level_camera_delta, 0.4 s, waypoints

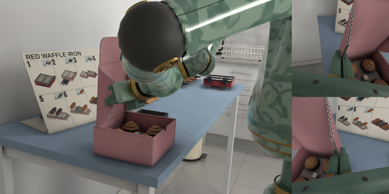R -1 220 1026, -89 45 5, 4 -2 100, 2. L -89 216 824, -63 46 63, 72 3 69, 2. Base. Camera 391, 1 24 97, 100 -3 0

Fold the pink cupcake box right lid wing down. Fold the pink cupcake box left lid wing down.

R501506479500532499498 L516505513504467500498 B500499500
